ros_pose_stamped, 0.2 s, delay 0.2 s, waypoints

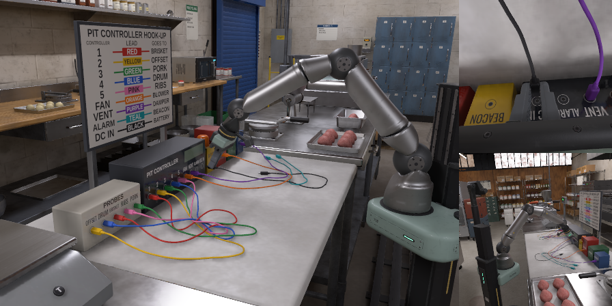R 581 -381 59, 30 -31 -90, 72 69 0, 12. Camera 1083 930 478, -38 -89 -26, -92 39 1
pose: {position: {x: 0.5808, y: -0.3810, z: 0.0588}, orientation: {x: 0.380, y: 0.898, z: -0.089, w: 0.204}}
gripper: {position: 0.0118}

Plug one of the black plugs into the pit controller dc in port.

pose: {position: {x: 0.5892, y: -0.3881, z: 0.0576}, orientation: {x: 0.379, y: 0.898, z: -0.088, w: 0.206}}
gripper: {position: 0.0000}
